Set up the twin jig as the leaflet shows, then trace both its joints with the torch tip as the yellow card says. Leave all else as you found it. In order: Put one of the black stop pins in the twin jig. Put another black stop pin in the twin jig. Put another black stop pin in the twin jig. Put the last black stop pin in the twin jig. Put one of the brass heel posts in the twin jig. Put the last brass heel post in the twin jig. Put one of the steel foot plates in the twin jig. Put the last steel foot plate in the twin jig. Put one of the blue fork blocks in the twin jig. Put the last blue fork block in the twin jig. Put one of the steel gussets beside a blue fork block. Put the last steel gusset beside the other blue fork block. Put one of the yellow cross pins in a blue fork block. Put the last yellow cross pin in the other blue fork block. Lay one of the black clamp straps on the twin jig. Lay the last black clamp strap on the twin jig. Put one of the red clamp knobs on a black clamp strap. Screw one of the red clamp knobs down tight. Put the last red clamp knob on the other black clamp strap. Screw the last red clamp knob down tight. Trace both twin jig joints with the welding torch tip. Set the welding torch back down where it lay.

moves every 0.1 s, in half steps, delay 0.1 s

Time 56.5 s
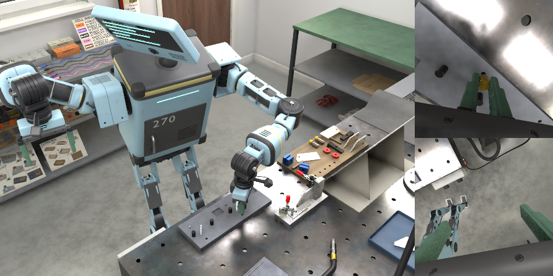C536 R387676473500600500412500453110e342643533 L528768507500600499465499406016e573705569

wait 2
L500502500
L500506500
L500510500
L500510500
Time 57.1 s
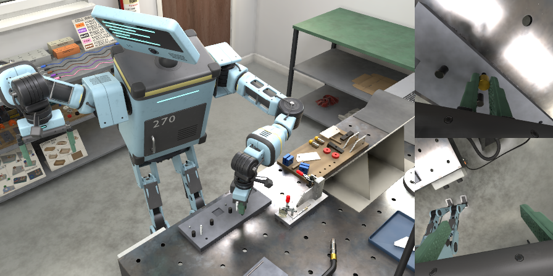C536 R387676473500600500412500453110e342643533 L528769507500600499465499406016e573705569

L500510500
L500512500
L500512500
L500510500
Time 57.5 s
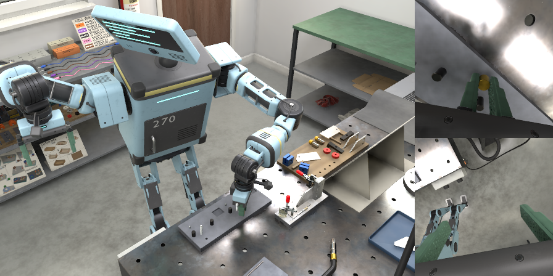C536 R387676473500600500412500453110e342643533 L528771507500600499465499406016e573706569

L500510500
hold
hold
L500504500500500500512
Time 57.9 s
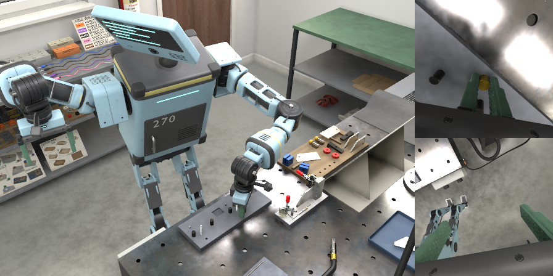C536 R387676474500600500412500453110e342643533 L528773507500600499465499406016e572707569

hold
hold
hold
hold
L500486500
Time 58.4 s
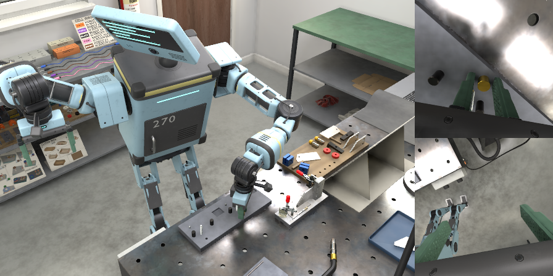C536 R387676473500600500412500453110e342643533 L528774507500600499465499406028e572708569

L500464500
L504442499
L511426502502500499494e511456502
L537424504500488500500
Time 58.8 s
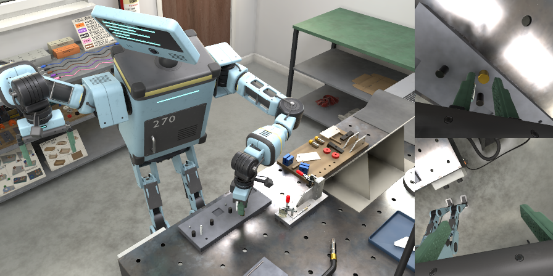C536 R387676473500600500412500453110e342643533 L529764507500600499465499406028e574701570

L568436508500472500500
L589454515503462501500
L599458518500458500500
L600466527500458500500e543478558
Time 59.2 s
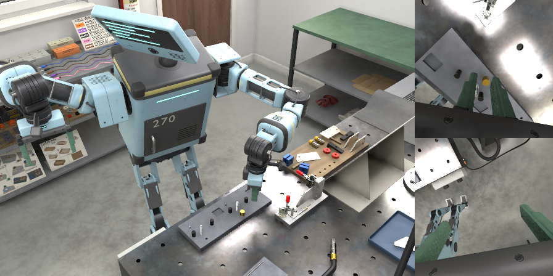C536 R387676473500600500412500453110e342643533 L541752509500600500483500402022e580697576

L596474539500456500500
L592484554500452500500
L588490566500450500500
L582496573500452500500
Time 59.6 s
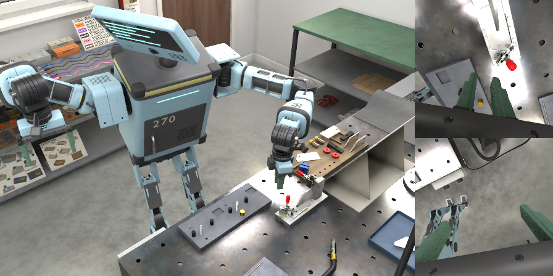C536 R387676473500600500412500453110e342643533 L562746518500600499517499401022e589693591

L581498574500452500500e529492586
L579506575502452499500e523492588
L577516576502452499500
L575530573501454502500
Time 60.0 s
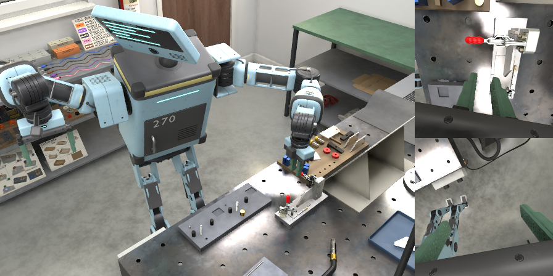C536 R387676474500600500412500453110e342643533 L580746535501600499552499414022e596692611

L570546569501460502500
L562558560500466500500
L551564550500470500500
L534558533500478500500
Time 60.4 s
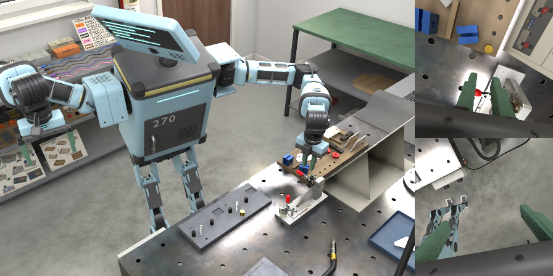C536 R387676474500600500412500453110e342643533 L595755550500600499576500435022e597695627

L517548515
L506530506
L501512502
L499502498
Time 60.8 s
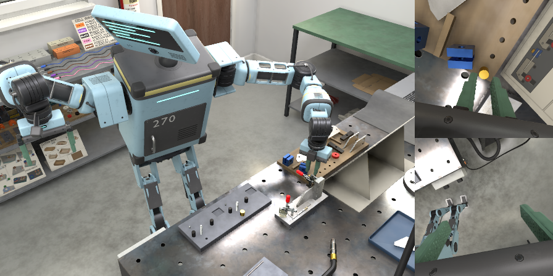C536 R387676473500600500412500453110e342643533 L600766555500600499582500442022e597698631

hold
L500500500
L500508500
L500520500
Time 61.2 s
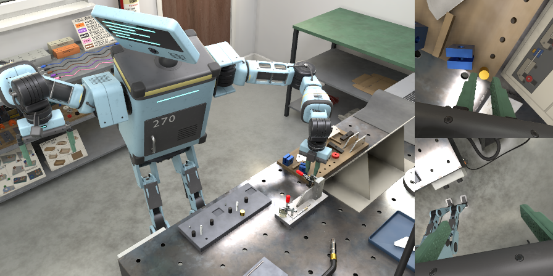C536 R387676473500600500412500453110e342642533 L600766555500600499582500442022e597698631

L500528500
L500532500e500502493
L500526500
L502514499499500498500
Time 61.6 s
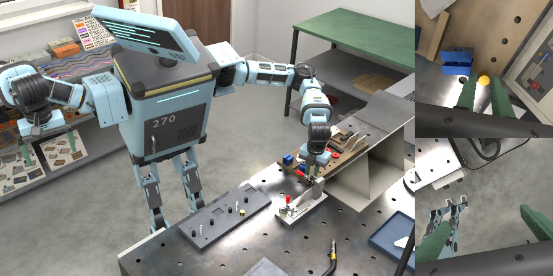C536 R387676473500600500412500453110e342642533 L600772555500600500582500442022e597699630

L500508500
hold
hold
L500500500500500500478
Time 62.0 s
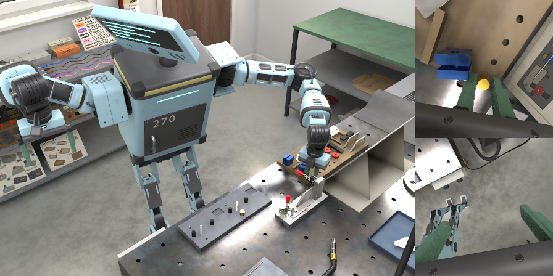C536 R387676474500600500412500453110e342642533 L600774555501600499582499442022e597699630

hold
hold
hold
L500496500
L500478500
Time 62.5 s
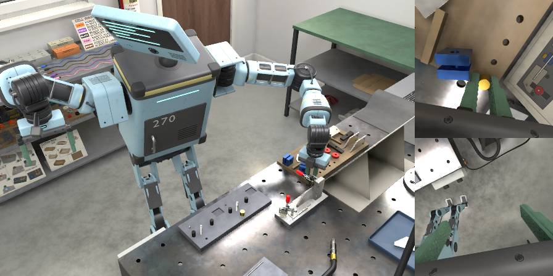C536 R387676473500600500412500453110e342642533 L600774555501600499582499442016e597699630

L500456500
L497440499
L492432496
L477438484500506500500
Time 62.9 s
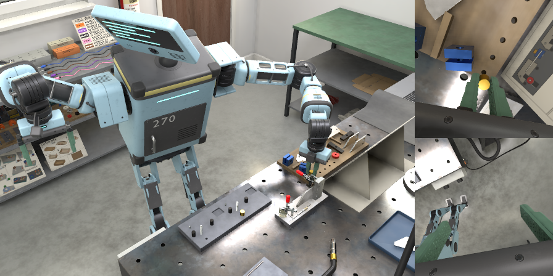C536 R387676474500600500412500453110e342642533 L600765555501600499582499442016e597697631

L458448470500514500500
L433462454503520501500
L419472444503522501500e499494433
L416478443500524500500e495494431
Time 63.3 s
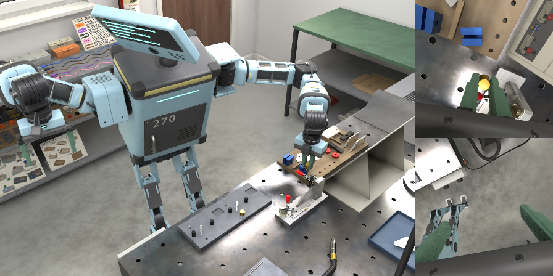C536 R387676474500600500412500453110e342642533 L591754549500600499576499435016e597695625

L422480444498522501500e493496435
L433488454498518501500
L444492463500516500500
L441492458498518501500
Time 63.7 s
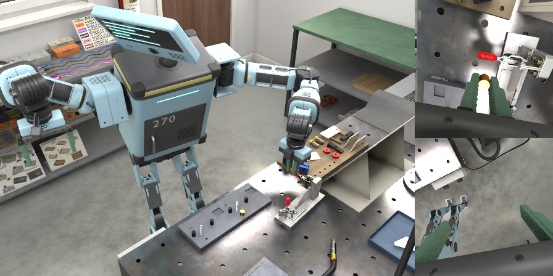C536 R387677473500600500412500453110e342643533 L574750537501600500565499424016e596694611

L432498452498520501500
L420498445500522500500
L414498440500524500500e465498415
L410498437500526500500e457496414
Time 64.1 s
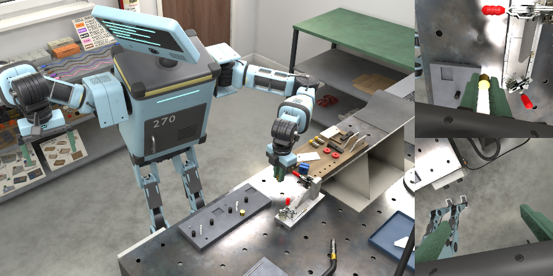C536 R387676474500600500412500453110e342643533 L559749526500600499552499415016e592695596

L411496439500526500500e450498415
L408498439498524501500e444500417
L411500439498524501500e440500422
L415496441500524500500
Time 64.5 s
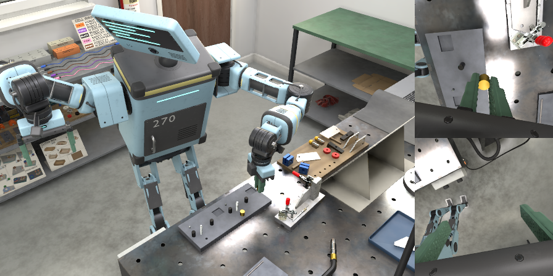C536 R387676474500600500412500453110e342642533 L540749512500600500535500406016e581695577

L420496445500524500500
L434500455498518501500
L444504463498514501500
L443508461498516501500
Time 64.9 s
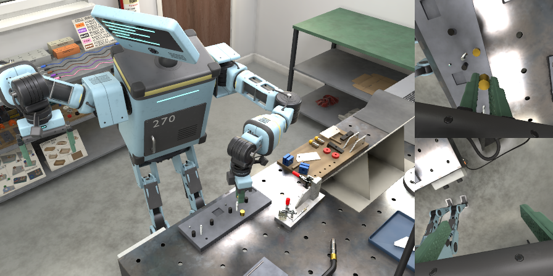C536 R387676473500600500412500453110e342642533 L523748500500600500519500402016e568695563

L433512454499520498500
L423518446499524498500e416500450
L416522443500524500500e407500454
L424528447498522501500
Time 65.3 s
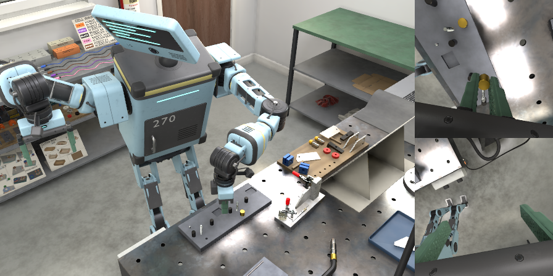C536 R387676473500600500412500453110e342642533 L509751490500600500504500400016e553696552

L439538459498518501500
L464552476498510501500
L488558489
L499554498
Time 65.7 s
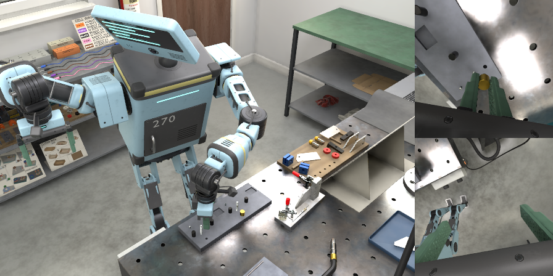C536 R387676473500600500412500453110e342643533 L495759480500600500491500400016e535700546

L502540499
L500522500
hold
hold
